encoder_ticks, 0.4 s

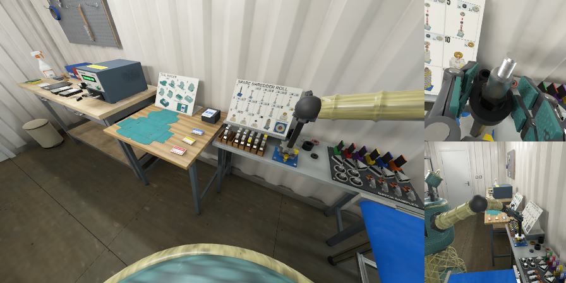R joints 138 51 38 118 47 71 105, 810 -387 260, 75 -44 -50, -51 -86 0, 59. Torso joints 556. Base. Camera 135 8 614, 76 8 -65, 11 -99 0
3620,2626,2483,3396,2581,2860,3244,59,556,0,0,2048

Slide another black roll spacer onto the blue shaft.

3527,2619,2463,3404,2480,2858,3337,49,556,0,0,2048
